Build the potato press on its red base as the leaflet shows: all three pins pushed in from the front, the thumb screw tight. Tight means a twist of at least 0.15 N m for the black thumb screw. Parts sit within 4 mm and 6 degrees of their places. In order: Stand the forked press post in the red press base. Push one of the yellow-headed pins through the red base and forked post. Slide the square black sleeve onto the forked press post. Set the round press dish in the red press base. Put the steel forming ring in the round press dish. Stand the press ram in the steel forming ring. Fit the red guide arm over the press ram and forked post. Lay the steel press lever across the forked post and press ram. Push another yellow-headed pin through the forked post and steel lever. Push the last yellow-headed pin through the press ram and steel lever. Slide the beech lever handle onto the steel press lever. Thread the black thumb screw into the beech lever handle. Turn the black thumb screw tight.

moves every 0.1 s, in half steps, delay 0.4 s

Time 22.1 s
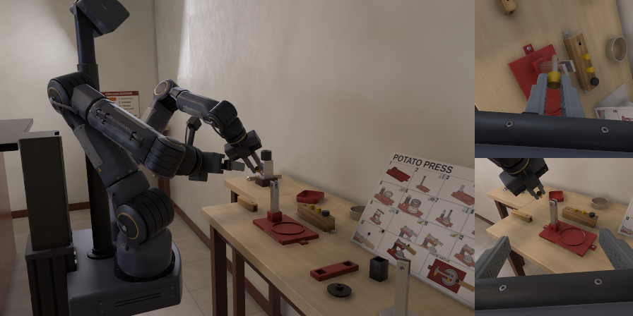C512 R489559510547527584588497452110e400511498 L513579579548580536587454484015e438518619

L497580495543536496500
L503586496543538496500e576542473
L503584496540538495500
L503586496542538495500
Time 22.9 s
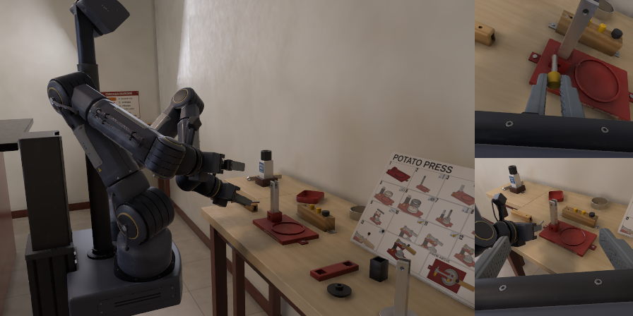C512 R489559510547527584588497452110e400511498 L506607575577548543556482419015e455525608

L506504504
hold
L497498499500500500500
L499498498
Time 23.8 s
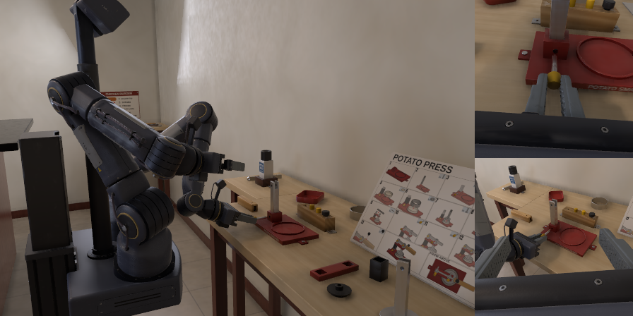C512 R489559510547527584588497452110e400511498 L511620575585537537539500408015e467537601

L507498505
hold
hold
hold
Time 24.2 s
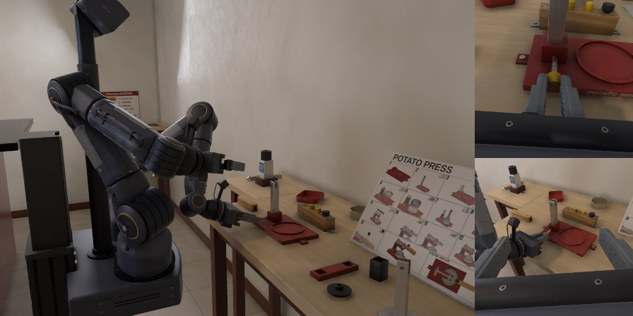C512 R489559510547527584588497452110e400511498 L513620576586536537539500408015e467537602

L511500504
L522500509
L526498512
L526498512
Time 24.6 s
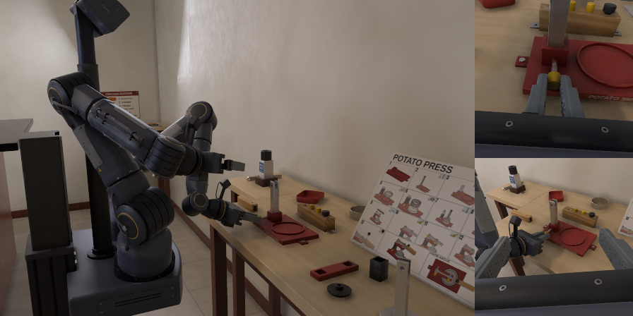C512 R489559510547527584588497452110e400511498 L515620577586536537539500408015e467537603

L523498511
L518498509
L509498504
hold
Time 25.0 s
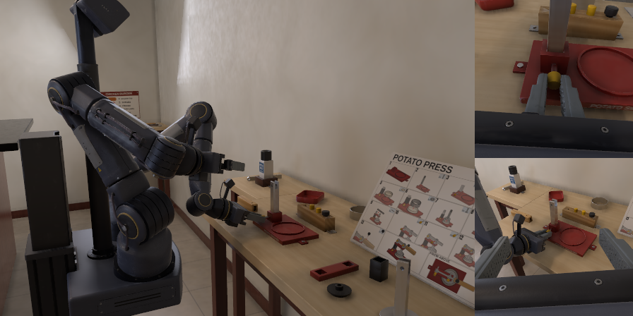C512 R489559510547527584588497452110e400511498 L519620579586536537540500408015e467537604

hold
hold
L500498500500500500516
hold
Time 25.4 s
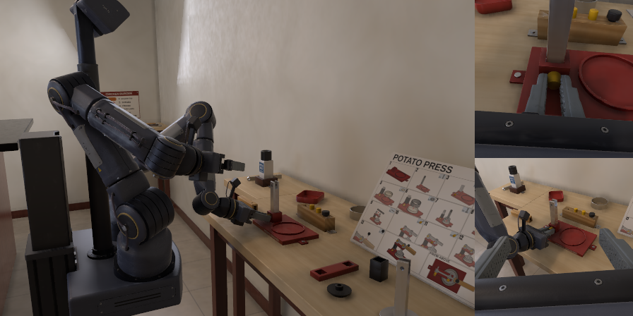C512 R488559510547527584588497452110e400511498 L523620580586536537539500408015e466537606

hold
hold
hold
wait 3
R537518488497504504494 L478484491
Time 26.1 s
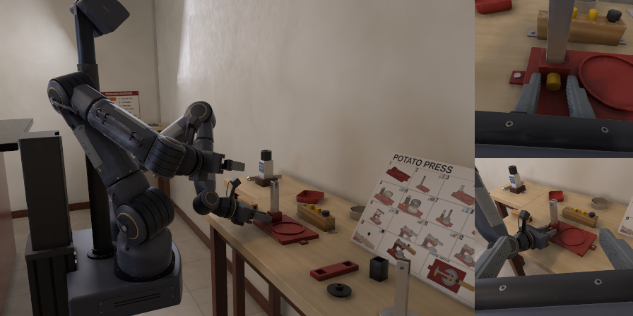C512 R489559510547527584588497452110e400511498 L523620580586536537539500408031e466537606

R575538476493510508489 L456466484
R592548469491512509500 L449450483499502503500
R595548470490514507483 L451438496
R593546471490514507500 L457426513498504505500
R590546470491514509490 L465416529498506510500
R593548471489514510500 L467408537496506511500
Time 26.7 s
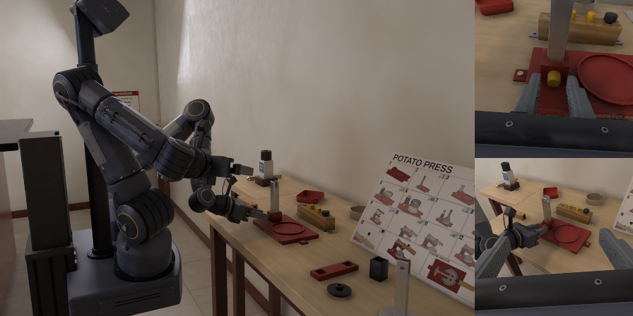C512 R497563508549531582586498449110e408506492 L518617579586536537539500408031e464534605

R593546471490514507495 L467410537496506511500
R592546469490514507500 L465416542496506511500
R592546469491514509494 L460422549496506511500
R592544469491514509500 L452434556496506511500
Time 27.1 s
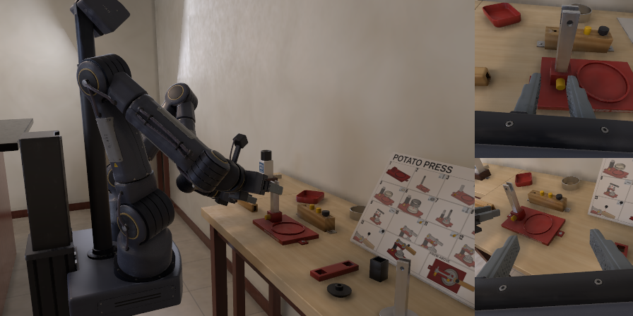C512 R517574501554539575581500441087e428501478 L509601581585541534536501407031e445519611

R592544469490514507494 L446444563496506511500
R582542472490512507500 L446460563496506511500
R577538475490512507500 L448474562496506511500
R576536477492512506494 L450484561497506508500e413516461
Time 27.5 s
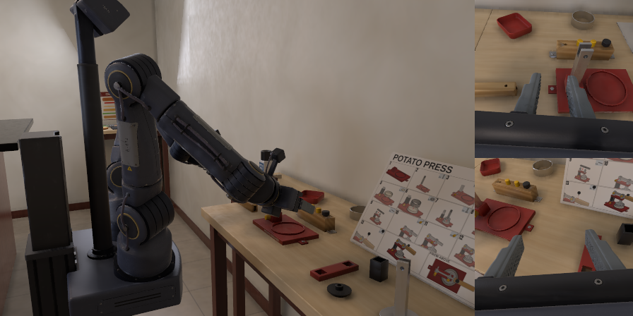C512 R538584495557548567575501434076e447503466 L502583590583548529532501405031e407506613

R575536476492510506500 L449492564497506508500e429526493
R577538475492510506494 L445498568497506508500e433534514
R579538474492512506500 L440500573498506510500
R577538475492512506500 L437502574498506510500
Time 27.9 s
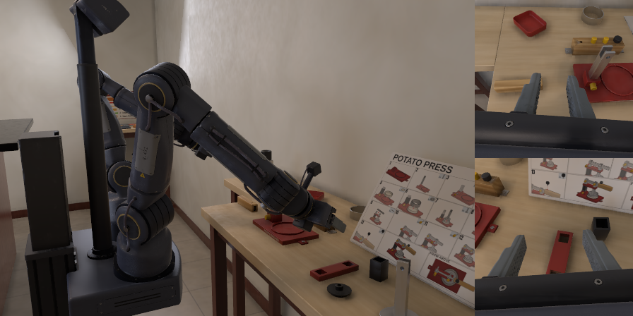C512 R558594488560556557569501427064e466510457 L490574605579556523528501404031e371507599

R548522485494508505500 L444506566498506510500
R515506495 L454506552497504508500
L471502530498502505500
hold
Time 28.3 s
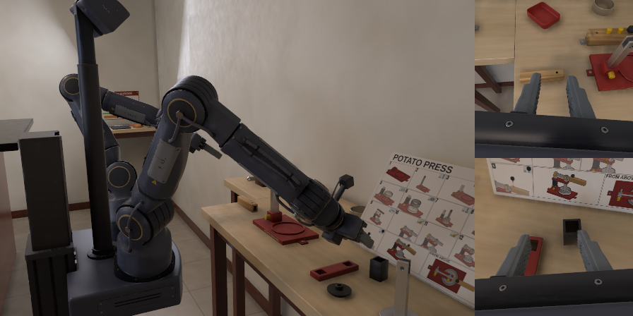C512 R575603483560562549563501422058e481518454 L478573620577561519523500403031e356516603

L498500501
hold
hold
hold
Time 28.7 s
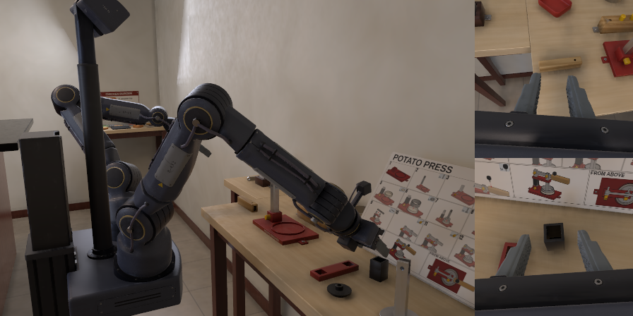C512 R580605482560565547561500421058e483519455 L470574629575564515520499402031e350521607

R498496501
R496496502
hold
hold
hold
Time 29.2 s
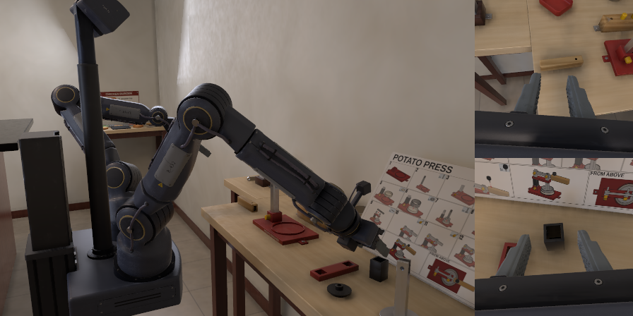C512 R580605482561565547561500421058e483519455 L470574629575564515521500402031e351521607

R508526507
R519552515e537536479
R525564519502502499500e542544477
R525558519
